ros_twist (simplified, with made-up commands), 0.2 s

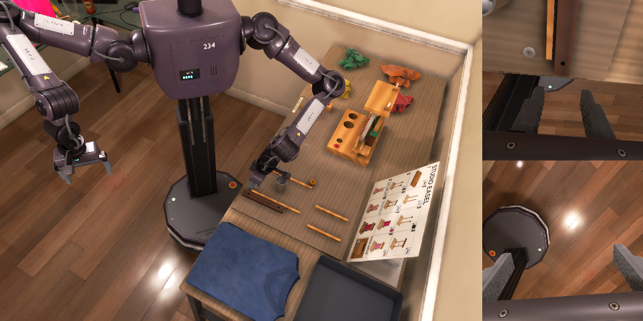R 321 -401 1158, 0 0 -100, 0 -100 0, 110. L 332 146 911, -18 -18 -97, 71 -71 0, 39. Base. Camera 999 -154 2000, -57 21 -80, 30 95 3

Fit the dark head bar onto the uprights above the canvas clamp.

right_twist: {linear: {x: 0.000, y: 0.000, z: 0.000}, angular: {x: 0.00, y: 0.00, z: 0.00}}
right_gripper: {position: 0.110}
left_twist: {linear: {x: -0.003, y: -0.003, z: -0.019}, angular: {x: 0.00, y: 0.00, z: 0.00}}
left_gripper: {position: 0.039}
cmd_vel: {linear: {x: 0.000, y: 0.000}, angular: {z: 0.00}}
